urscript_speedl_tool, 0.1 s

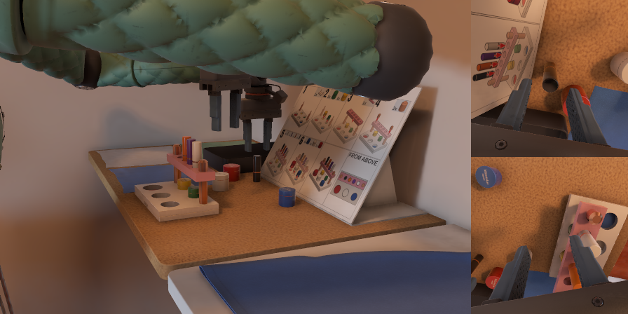R -21 172 1092, 0 100 0, -66 0 -75, 46. L 56 261 1298, 0 100 0, -91 0 -40, 41. Base. Camera 354, 0 22 98, 100 0 0

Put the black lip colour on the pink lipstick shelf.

speedl(in_tool([0.110, -0.034, 0.011, -0.01, 0.00, -0.65]), a=5) # right
rq_move(148) # right
speedl(in_tool([-0.007, -0.003, 0.015, 0.00, 0.00, 0.00]), a=5) # left
rq_move(160) # left
set_base([0.000, 0.000, 0.00])
